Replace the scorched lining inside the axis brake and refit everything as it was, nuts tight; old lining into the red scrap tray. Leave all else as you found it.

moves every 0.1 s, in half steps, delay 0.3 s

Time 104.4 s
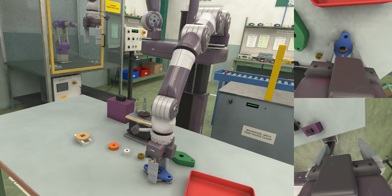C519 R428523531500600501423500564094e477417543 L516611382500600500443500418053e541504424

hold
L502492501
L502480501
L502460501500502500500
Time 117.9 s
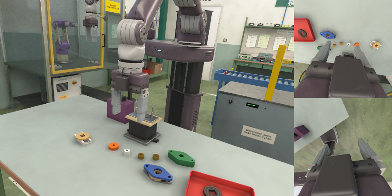C519 R416522570501600501442500581094e467417569 L487562388500600500412500548077e514457431

L437542565502476501500
L436548562502476501500
L436550562500476503500
L439550561500476503500
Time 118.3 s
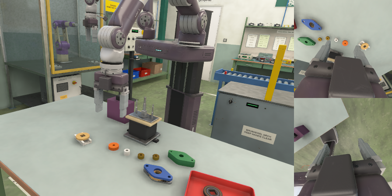C519 R416523570501600501442500581094e467417569 L472569402500600500405501531077e504461438

L439548561500478503500
L439550561502476501500
L439552559500474500500
L441556556499476502500
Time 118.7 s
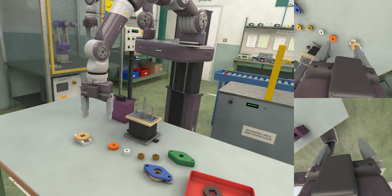C519 R416523570501600501442500581094e467417569 L458580416500600500401500513077e494470444

L453558547500478503500
L466558534500480503500
L482546519500486503500
L494530508500492503500
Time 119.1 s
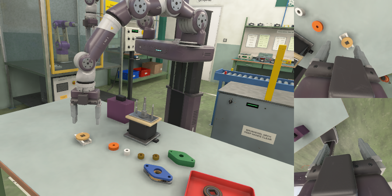C519 R416523570501600501442500581094e467417569 L446592428501600500400501495077e486484452

L500512500
L501502498
hold
hold
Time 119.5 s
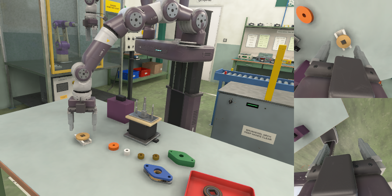C519 R416523570501600501442500581094e467417569 L443600430500600500401500487077e485492454

hold
hold
hold
L502498497
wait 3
L503506500
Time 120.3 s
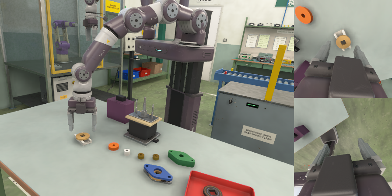C519 R416523570501600501442500581094e467417569 L443600430500600500401500487077e485492453

L503514500
L501522498
L500528497
L501526498
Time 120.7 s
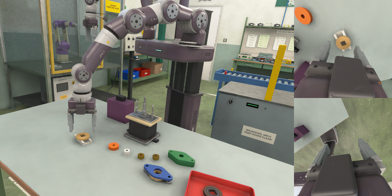C519 R416523570501600501442500581094e467417569 L443602430500600500401500487077e485494453

L501518498
L503508500
hold
hold
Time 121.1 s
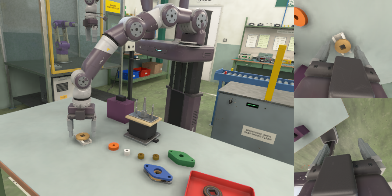C519 R416523570501600501442500581094e467417569 L443607429500600500401500487077e486501454

L502498501500500500468
hold
hold
L503498500
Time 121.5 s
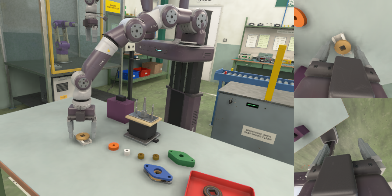C519 R416523570501600501442500581094e467417569 L443607429500600500401500487065e486501454

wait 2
L503486500
L503468500
L502440501500494500500
L502418501500488500500
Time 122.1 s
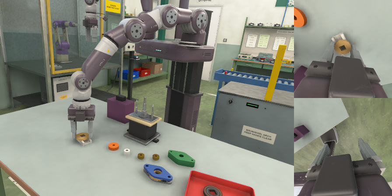C519 R416523570501600501442500581094e467417569 L443607429500600500401500487052e486500453

L502400501501482498500
L505392504501480498500
L507390511501478498500
L514398524501476498500
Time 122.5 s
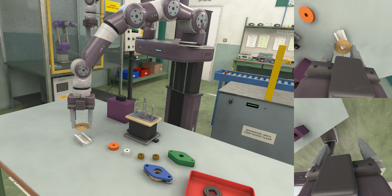C519 R416523570501600501442500581094e467417569 L442591429499600500402499480052e485483453

L524412547501474498500
L535430568501472498500
L542454586501474498500
L547476595501478498500
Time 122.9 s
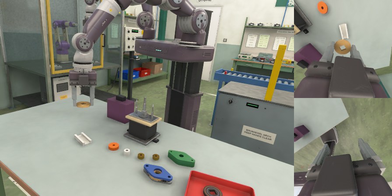C519 R416523570501600501442500581094e467417569 L445569434499600500407499463052e488461457

L547488598501478498500
L547492598503478500500
L546494594503480500500
L541494583503482500500
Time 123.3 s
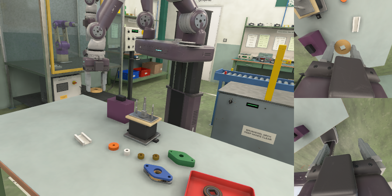C519 R416523570501600501442500581094e467417569 L454563454500600499416499446052e492448469

L532496560501488498500
L522496537501492498500
L512498517
hold
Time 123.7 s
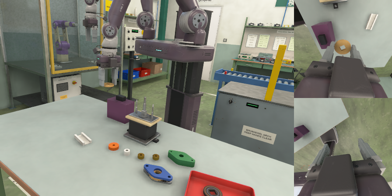C519 R416523570501600501442500581094e467417569 L462562471500600499423499436052e494442478

hold
hold
B500500501
B498505510
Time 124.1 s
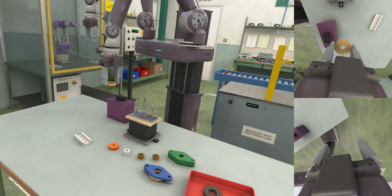C519 R416523570501600501442500581094e467417569 L463562473500600500424500435052e494442479

B495513527
B491520544
B489525556
L508498496 B488527560
B488526557
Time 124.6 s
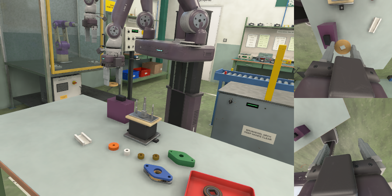C519 R417523562501600500437500578094e470417561 L470562468501600500428500431052e504442474

B491520545
B494513528
B498505511
hold
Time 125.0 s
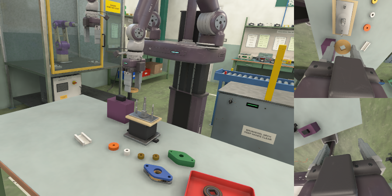C519 R428522534500600501425499566094e477417544 L495562450500600500441500419052e525442463

hold
hold
hold
hold
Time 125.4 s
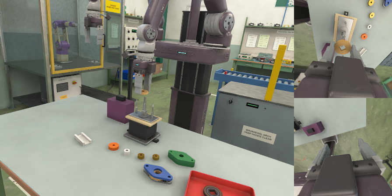C519 R429523530500600501423500564094e478417542 L499562448500600500443500418052e527442462

hold
hold
hold
hold
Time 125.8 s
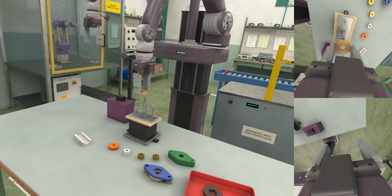C519 R429522530500600501423500564094e478417542 L500561448500600500443500418052e527442462

hold
hold
hold
hold
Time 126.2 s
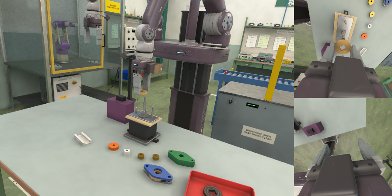C519 R429523530501600501423500564094e478417542 L499562448500600500443500418052e527442462

hold
hold
L506500499500508500500
L508500496500518500500
L509502495500528500500
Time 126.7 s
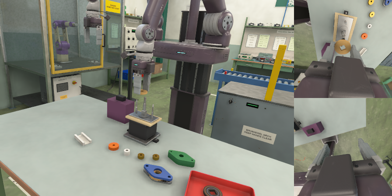C519 R429523530500600501423500564094e478417542 L499562448500600500443500418052e527442462

L512502494500532500500
L512502494500534500500
L511502493499534502500
L511502493499534502500
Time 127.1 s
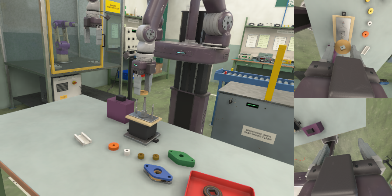C519 R429523530500600501423500564094e478417542 L501562447501600500429501430052e528442461

L512502494500534500500
L511506496500534500500
L511512496500530500500
L508526496500516500500
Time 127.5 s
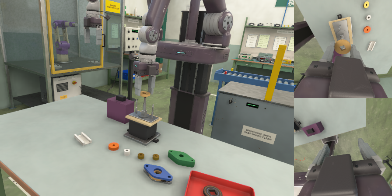C519 R429523530500600501423500564094e478417542 L503563446500600500413500451052e529442460

L504542498
L503550500
L502550501
L502542501
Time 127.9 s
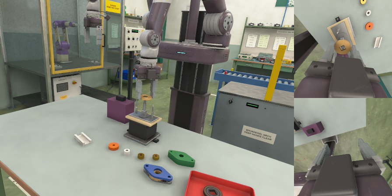C519 R429523530500600501423500564094e478417542 L504569445500600500407501463052e527447458

L502534501
L504526501
L504516501
L503508500
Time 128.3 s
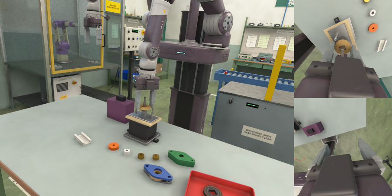C519 R429523530500600501423500564094e478417542 L504579445500600500407500463052e523455456

hold
L503498500500502500500
hold
hold
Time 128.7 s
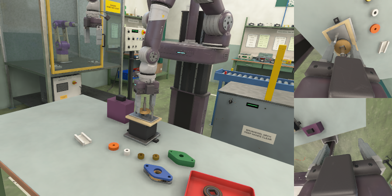C519 R429523530500600501423500564094e478417542 L504582445500600500407500463052e522458456

L503506500
L503514500
L502518501
L502516501
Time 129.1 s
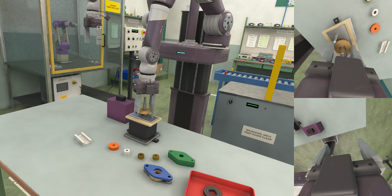C519 R429523530500600501423500564094e478417542 L504582445500600500407500464052e522458456

L503508500
L503502500
hold
hold
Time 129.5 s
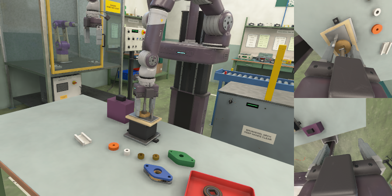C519 R429523530500600501423500564094e478417542 L504585445500600500407500464052e521461455

L503502500500500500517
hold
hold
hold
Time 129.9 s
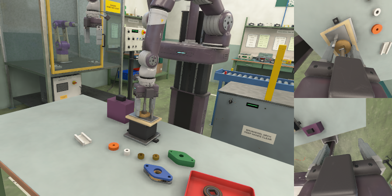C519 R429523530500600501423500564094e478417542 L504585445500600500407500464061e521461455

L502496501
L502486501
L503470500
L503446500
